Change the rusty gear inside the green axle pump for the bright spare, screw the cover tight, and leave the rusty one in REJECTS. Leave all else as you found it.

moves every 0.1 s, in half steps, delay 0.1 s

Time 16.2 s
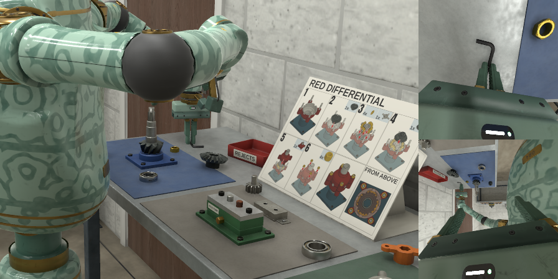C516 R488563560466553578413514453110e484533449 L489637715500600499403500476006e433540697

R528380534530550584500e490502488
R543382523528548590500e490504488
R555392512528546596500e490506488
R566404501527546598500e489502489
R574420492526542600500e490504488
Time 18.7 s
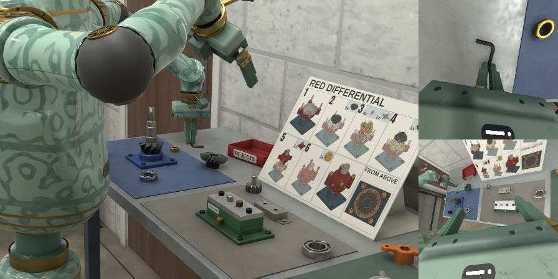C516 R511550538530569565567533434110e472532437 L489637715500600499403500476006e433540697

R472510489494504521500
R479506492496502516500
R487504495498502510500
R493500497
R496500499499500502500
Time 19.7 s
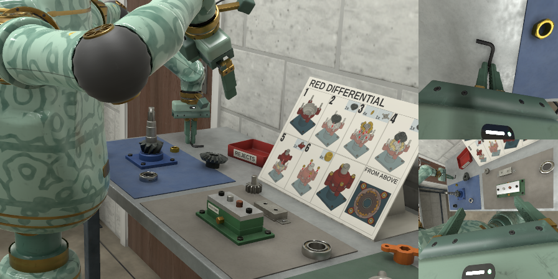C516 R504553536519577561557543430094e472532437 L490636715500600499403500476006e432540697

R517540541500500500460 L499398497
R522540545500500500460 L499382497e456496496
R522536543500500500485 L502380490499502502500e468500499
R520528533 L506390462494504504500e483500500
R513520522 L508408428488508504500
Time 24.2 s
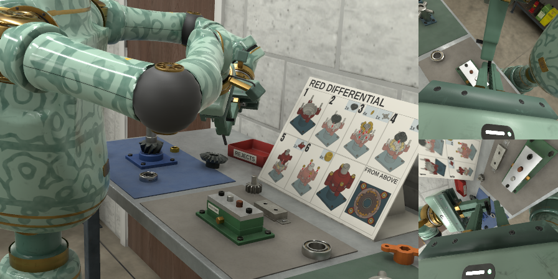C516 R512582557519577561478564426013e487545453 L510586563478564426404500529006e490544667

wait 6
R497498501
hold
hold
L500500500500500500516
hold
hold
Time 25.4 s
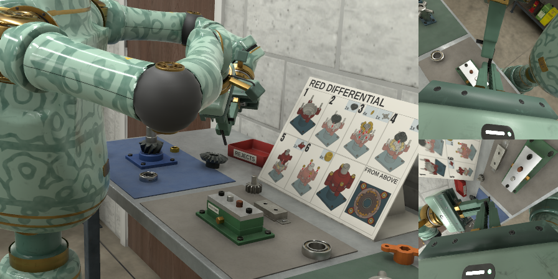C516 R512582557519577561478564426006e487545453 L510586563478564427404500529007e490544667

hold
L499498502
L504488512
L508476529
L512464558500494500500
L517458585500488500500
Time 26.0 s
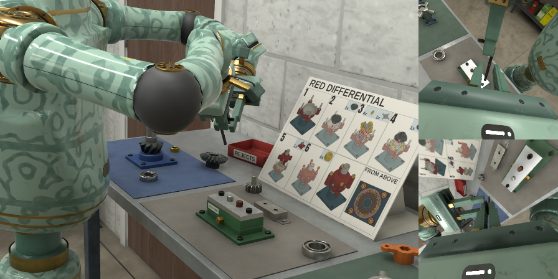C516 R512582557519577561478564426006e487545453 L511584566478564427404500529022e488543669

R499504504493502502500 L515466606500482500500
R500510506487504506500 L514478616500476500500
R501520513476506512500 L514484616500472500500
R504526517468508516500 L513486607500474500500
R504528517465510514500 L509490583499480502500
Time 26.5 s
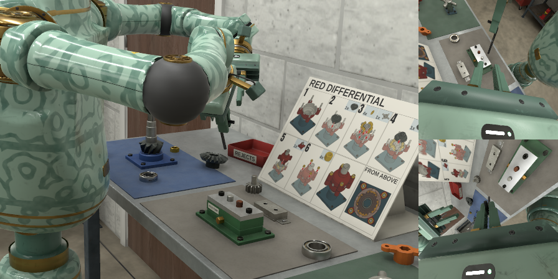C516 R512584559516583553473556421006e491542459 L516576594493564424401501510022e468539686

R503528516465512514500 L506494552499488502500
R504526517465512514500 L502496522500494500500
R504524517465510514500
R502524518463510514500
R503522516465512513500
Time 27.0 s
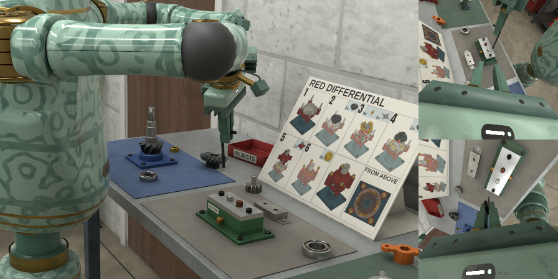C516 R513592563507597522459523412006e500531481 L517574606501564423400500499022e459539691

R501518513474510507500
R501510509483506504500
R499504502
R498502499497500501500
hold
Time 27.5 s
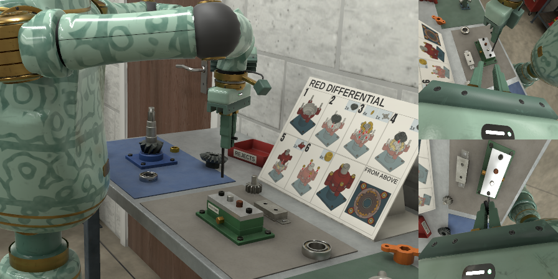C516 R514596566500600500452500412006e501527497 L517574606501564423400500499022e459538691

R500498500
R500500500
R499512502500498500500
R499526502502496501500
R499532502502494501500
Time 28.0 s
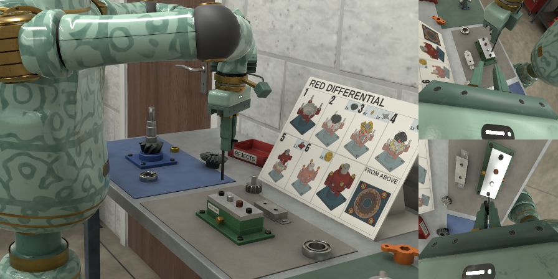C516 R514598567500600500453500412006e502528497 L517574606501564423400500499022e459538691

R499530502502494501500
R499520502
R499510502
R500506500
R498504499
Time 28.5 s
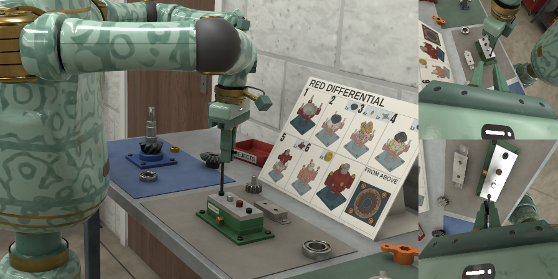C516 R514604567499600501456500410006e502533498 L517574606501564423400500499022e459539691

R498504499
R500506500
hold
hold
R498502499
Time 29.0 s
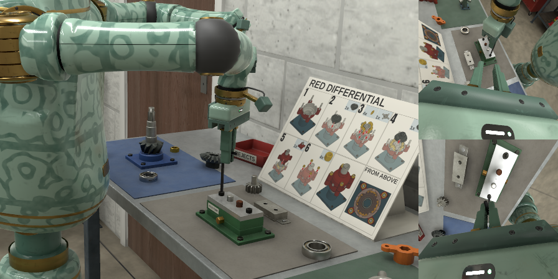C516 R514604567499600501455500410006e502533498 L517574606501564423400500499022e459538691

R498498499
hold
R500500500500498500500
R500500500500492500500
R500500500500490500500
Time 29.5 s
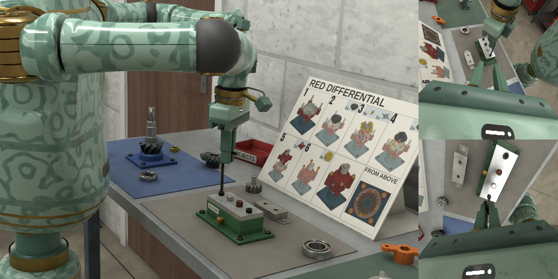C516 R514604567499600501457500410006e502533498 L517574606501564423400500499022e459539691

R498500499500506500500
R499500497500522500500
R498500499500512500500
R500500500500494500500
R500502500500490500500
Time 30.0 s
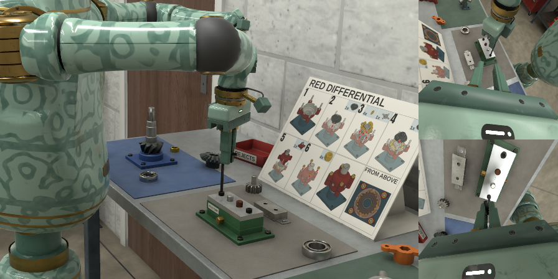C516 R514605567499600501453500412006e502533498 L517574606501564423400500499022e459539691

R500502500
R500502500
hold
hold
R499500502501476498500e501514498
R500500504501448498500 Le503492499
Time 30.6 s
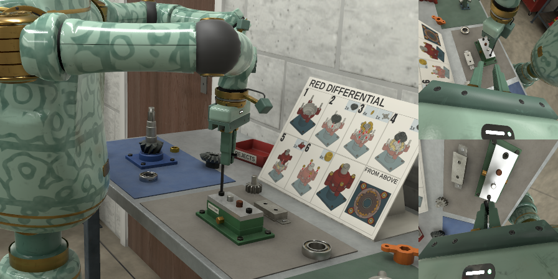C516 R514605567499600501456500410006e502533498 L517574606501564423400500499022e459539691

R500500506500418500500
R499500508501394498500
R496498509503384499500
R495498509502384501500
R493498508502384501500
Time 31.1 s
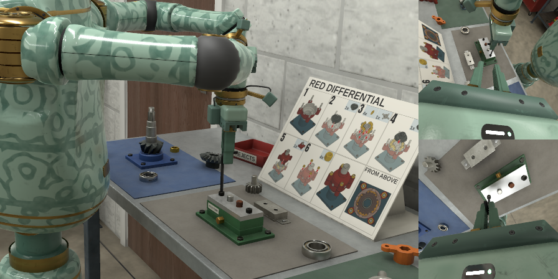C516 R514605569499600499533500406006e502541499 L517574606501564423400500499022e459537691

R492500505503384499500e496540500
R490500505503382499500e495542502
R490500503502384501500e495536502
R491500501502384501500e494534500
R490500498503384499500e493536497
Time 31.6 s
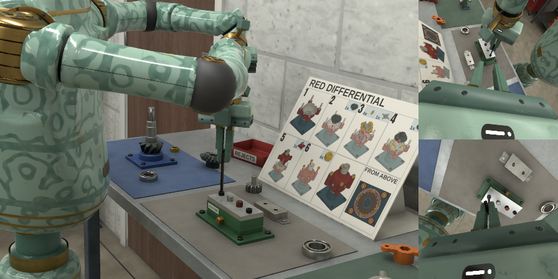C516 R512605570500600498599500486006e501550500 L517574606501564423400500499022e459538691

R491500496503384499500e491536495
R491498495503384499500e491536496
R494498493501384498500e491536496
R495500492501384498500e489534496
R497500490501384498500e489534496
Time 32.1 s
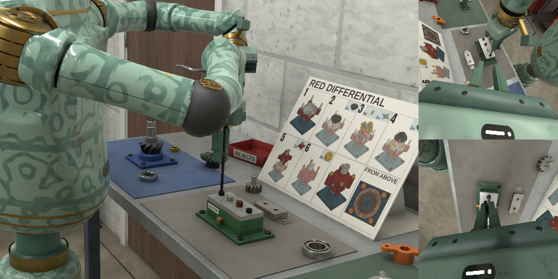C516 R510605569501600499557500582006e499559499 L517574606501564423400500499022e459538691

R499500491501384498500e486536497
R501500492500386500500e487534501
R503498493500384500500e484534503
R505500493501384498500e487528501
R505500493503382497500e495514496
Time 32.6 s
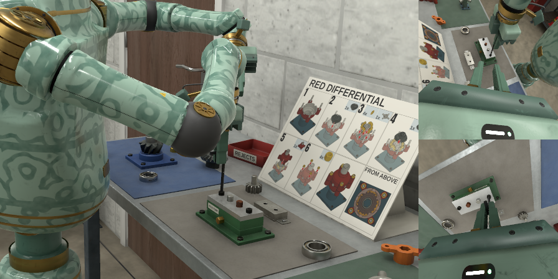C516 R510605567500600500453500589006e495569499 L517574606501564423400500499022e459537691

R507500494503382499500e500504496
R508498497501388498500e501498498
R507498498499408497500
R504498500501434498500
R503498499501464498500
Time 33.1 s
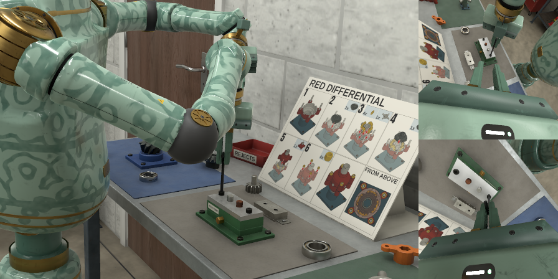C516 R512605566500600501400500506006e494571499 L517574606501564423400500499022e459537691

hold
R500500500
hold
R500498500
R500492500
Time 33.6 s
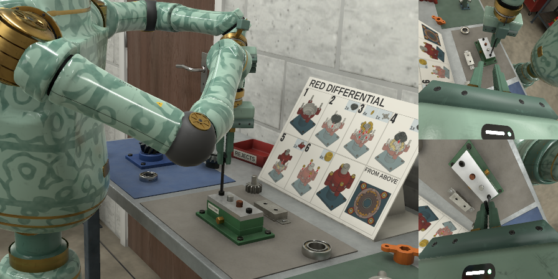C516 R512605566500600501400500490006e493572499 L517574606501564423400500499022e459538691

R500484500
R501476498500506500500
R501472496500518500500
R503480493499550502500
R507490488499584504500
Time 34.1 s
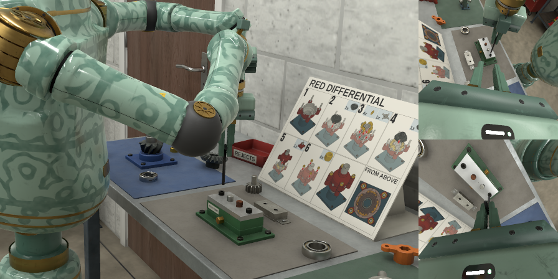C516 R513600565500600501400500502006e496567499 L517574606501564423400500499022e459538691

R510494485499604504500
R511496483499610502500e509466476
R510496485499612502500e508470478
R510496485499614502500e508466479
R511498483499614504500e508464479
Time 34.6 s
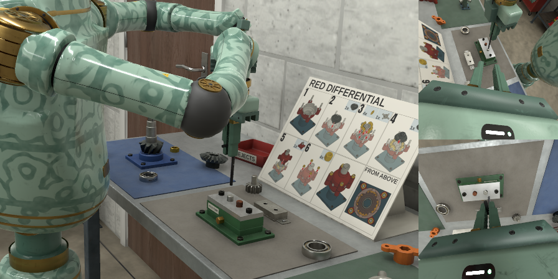C516 R516599561500600501447499585006e499557492 L517575606501564423400500499022e459538691

R511496483499614504500e505462481
R510496485499612504500e504464482
R511496483497614501500e504464482
R511498483497614501500
R511496483499614504500
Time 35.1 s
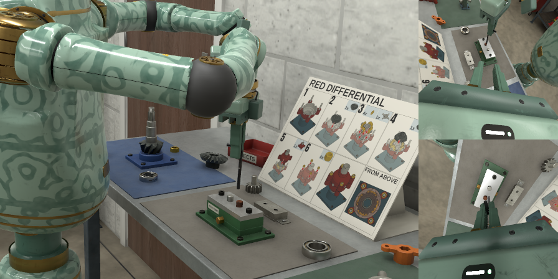C516 R519598556500600501550499587006e500547487 L517575606501564423400500499022e459538691

R510494485499612504500
R510496485499612502500
R510496485499612502500
R511496483499612504500
R511496483497614503500e497470490
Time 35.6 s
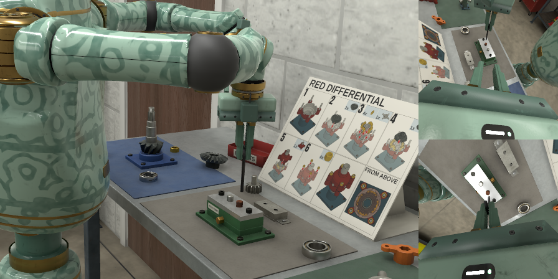C516 R522597552499600501600501499006e501537483 L517574606501564423400500499022e459538691

R510496485497612501500
R510496485497612501500
R511496483499612502500
R513496483499614502500
R511498483499612502500
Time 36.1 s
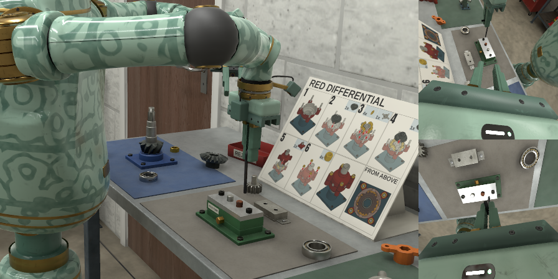C516 R525597547499600501547501412006e500528482 L517574606501564423400500499022e459538691

R510496485497610501500
R510496485497604501500
R508496490499580502500
R505498493499554502500
R502498494500528500500
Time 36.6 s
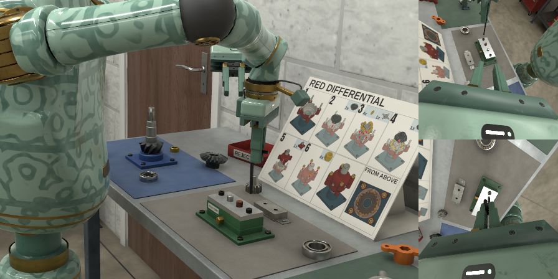C516 R528596544499600501460500408006e498519482 L517574606501564423400500499022e459538691

hold
R498500499
hold
R498502499
R498512499
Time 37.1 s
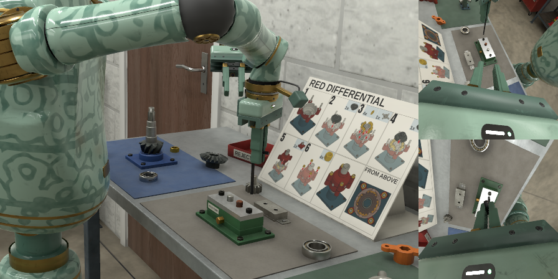C516 R528596543499600501453500412006e498518482 L517574606501564423400500499022e459538691

R496524499499500502500
R496530499
R498530499
R497522501
R498510499
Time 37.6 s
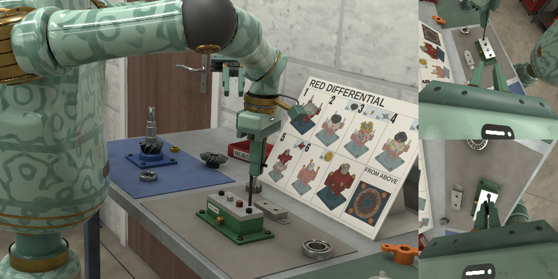C516 R527603543498600500453500412006e499522482 L517574606501564423400500499022e459538691

R498504499
R498504499
R500506500
R500506500
R498508499
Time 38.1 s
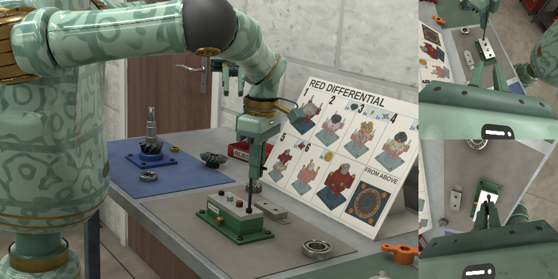C516 R527604543498600500453500412006e499523483 L517574606501564423400500499022e459538691

hold
L500500500
hold
R500506500
R500502500
R500500500
hold
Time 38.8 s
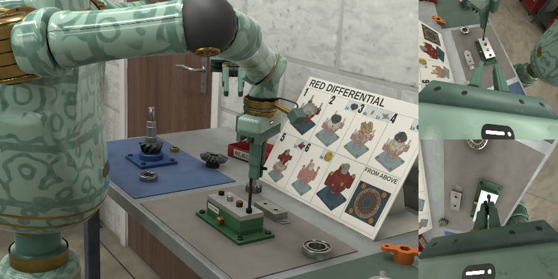C516 R527604543498600500453500412006e499523483 L517575606501564423400500499022e459538691

hold
R498502499500494500500
R500502500500490500500
R498502499500504500500
R499502497500520500500
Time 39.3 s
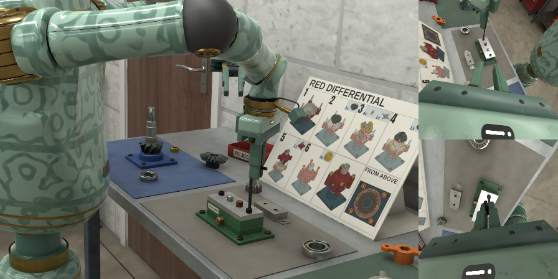C516 R527604543498600500456500410006e499523483 L517574606501564423400500499022e459538691

R498504499500512500500
R500504500500496500500
R500506500500492500500
hold
R498508499
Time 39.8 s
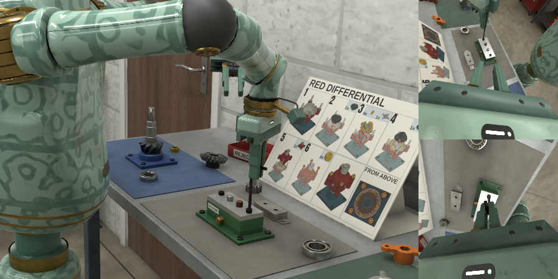C516 R527604543498600501452500412006e499523483 L517574606501564423400500499022e459538691

hold
hold
R500502500
R500500500
hold
hold
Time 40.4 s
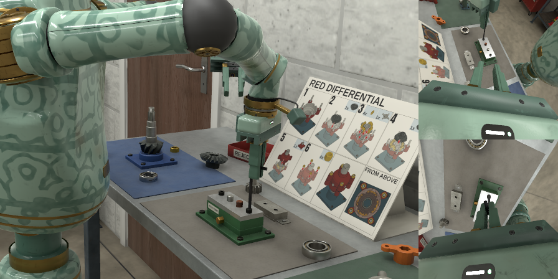C516 R527604543498600501452500412006e499523483 L517575606501564423400500499022e459538691

R498502499500508500500
R498502499500514500500
R499502502500494500500
R499502502500472500500
R499504502500484500500
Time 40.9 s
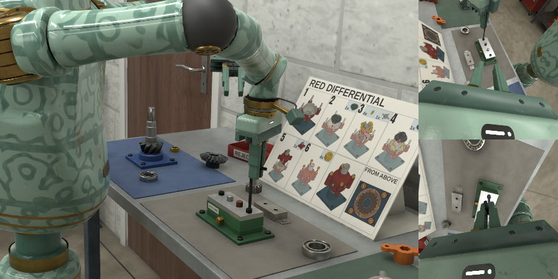C516 R527604543498600500450500413006e499523483 L517574606501564423400500499022e459538691

R498504499500508500500
R498506499500512500500
hold
R500508500
hold
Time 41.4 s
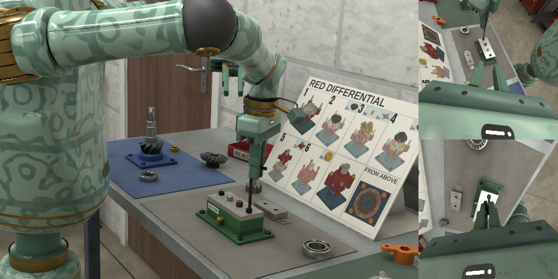C516 R527604543499600500452500412006e499523483 L517574606501564423400500499022e459538691

hold
R498502499
R498500499
hold
R498500499500498500500
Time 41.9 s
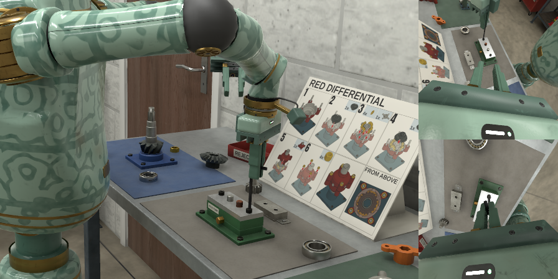C516 R527604543498600500452499412006e499523483 L517575606501564423400500499022e459538691

R500502500500488500500
R500502500500484500500
R501500498500508500500
R499500497501532498500
R499500497501518498500
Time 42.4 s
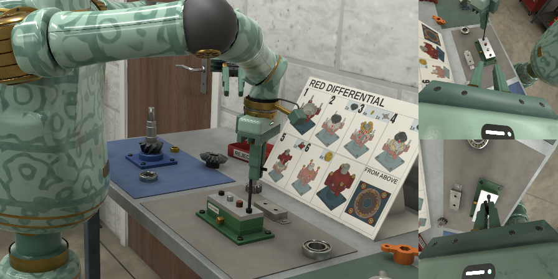C516 R527605543498600501452500413006e499523483 L517574606501564423400500499022e459538691

R500500500500492500500
R502502501498486499500
R500504500
hold
hold
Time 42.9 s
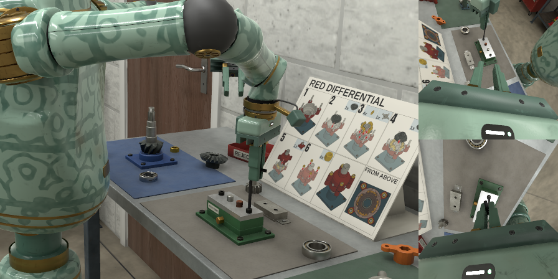C516 R527605543499600500452500412006e499523483 L517574606501564423400500499022e459538691

hold
R500498500500500500500
R500498500500496500500
R499498502500476500500
R500500504501452498500
R500500506501424498500
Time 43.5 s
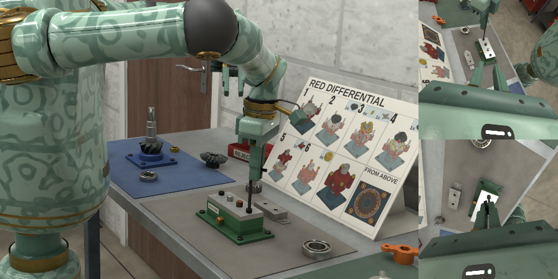C516 R527605543498600500464499407006e499524483 L517574606501564423400500499022e459538691

R499500508501402498500
R499500508502392501500
R497500507502392501500
R495498509503392499500
R493498508501390498500
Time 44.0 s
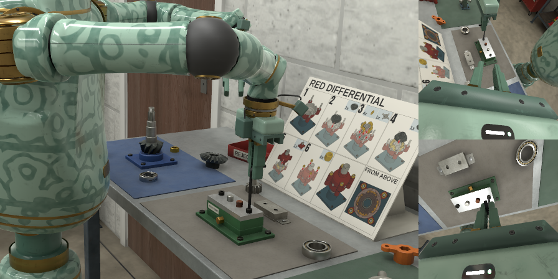C516 R527605545499600499554500416006e500532482 L517574606501564423400500499022e459538691

R492500505501390498500
R490500503503392499500
R490500503503392499500
R489500500502390501500
R490500498500390500500
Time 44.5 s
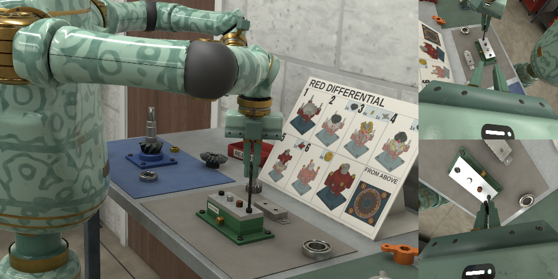C516 R525605546501600498600499503006e500539481 L517574606501564423400500499022e459538691

R491500496501390498500
R491500495503392499500
R494500493502392501500
R494498493500390500500
R497498492501390498500
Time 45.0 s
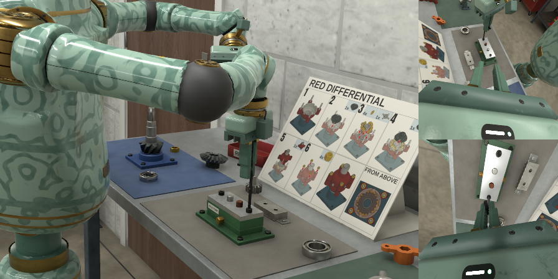C516 R523605545501600500548500588006e499547478 L517574606501564423400500499022e459538691

R498498493501390498500
R499498491501390498500
R501498492501390498500
R505498493501392498500
R507498494501390498500
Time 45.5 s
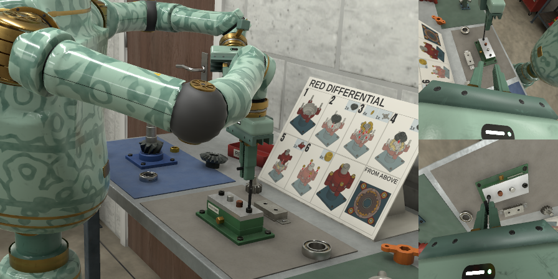C516 R523605543501600501449500586006e496555476 L517574606501564423400500499022e459538691

R506500496501394498500
R505500498501414498500
R504500500501438498500
R503500499503466499500
hold
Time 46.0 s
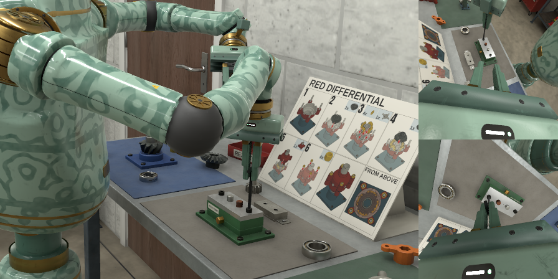C516 R525605542500600501403500525006e495560477 L517574606501564423400500499022e459538691

hold
hold
R499492502 L499508491505512487497
R500484500 L497518480511526472500
R500474500500502500500 L493530463520546454500
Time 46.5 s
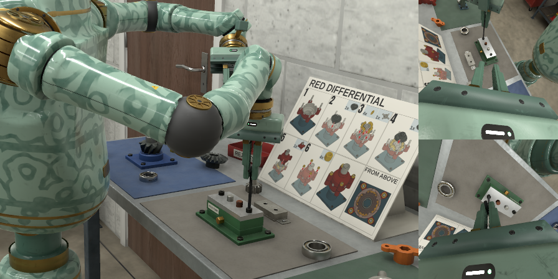C516 R525604542500600501403500523006e495561477 L517576605500566425400507506019e459538691

R498468495500512500500 L491540452526564437500
R501466481499546502500 L490544447528574431500
R503466465499580504500e499458468 L488546446529580434500
R504462456499600504500 L491546445528586438500e565508454
R502462454499608502500 L491546445528588444500e568508444
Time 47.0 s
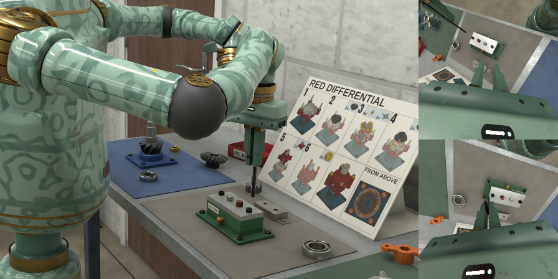C516 R525595537500600501421499562006e496552473 L515588592499583444444546569019e473541684

R505460453499612502500 L489546444530590449500
R505460453499614504500 L489546444530594454500
R503462452499612504500 L490546447528598459500
R503464452499612504500 L491546450528600466500
R505468453499612502500 L492548454528600470500
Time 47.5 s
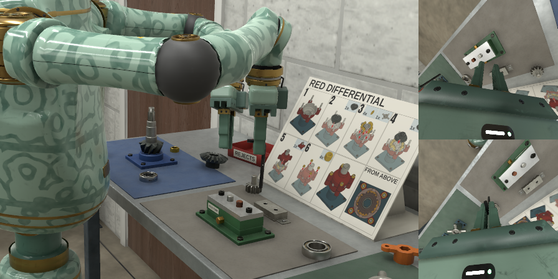C516 R526585524500600501515499599006e493536462 L512601577499595469540529587019e491545665

R506472451499612502500 L493550463528598476500
R505476448499614502500 L494556476528598483500
R505478446499612502500 L495556490526592488500
R505484446499612504500 L498546499519572494500
R506488445499612504500 L499532502513548499500
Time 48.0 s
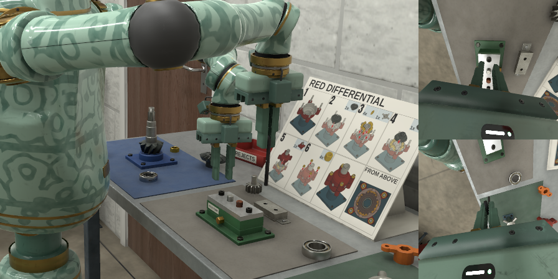C516 R528578510500600501594499535006e486524452 L511615570499600496597502525019e501551644

R505492442499612502500 L499516502507524498500
R505496442497610501500
R505498442497610501500
R506498445500604500500
R506500457500580500500
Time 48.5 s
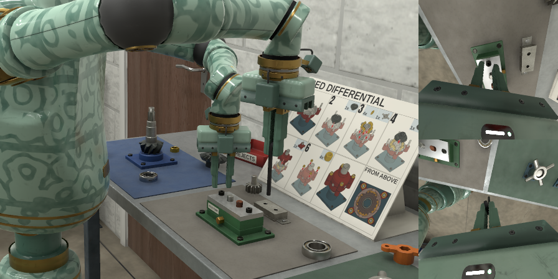C516 R529577494500600500577500436006e478517446 L511618570500600501600500509019e502553640

R502500471499554502500
R501498487497526501500
R501498498498508499500
hold
hold
